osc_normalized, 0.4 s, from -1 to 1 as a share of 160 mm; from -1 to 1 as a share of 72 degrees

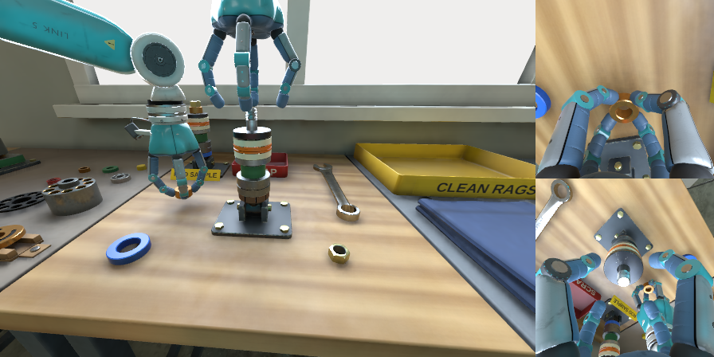R 459 29 201, 0 0 -100, 2 100 0, 72, tips 0 -42 123, 43 0 123, 0 43 123, -43 0 123. L 508 174 36, -1 0 -100, 88 48 -1, 25, tips 0 17 122, 18 0 122, 0 -21 123, -20 0 123. Base. Camera 170 2 210, 91 1 -41, 1 -100 0

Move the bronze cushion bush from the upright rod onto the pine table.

[0.004, 0.004, -0.212, 0.000, 0.000, 0.000, -0.14, 0.000, 0.000, 0.000, 0.000, 0.000, 0.000, 0.000, 0.000, 0.000, 0.000, 0.000, 0.000, -0.001, 0.004, -0.123, 0.000, 0.000, 0.000, 0.83, 0.000, 0.000, 0.000, 0.000, 0.000, 0.000, 0.000, 0.000, 0.000, 0.000, 0.000, 0.000, 0.000, 0.000, 0.000]
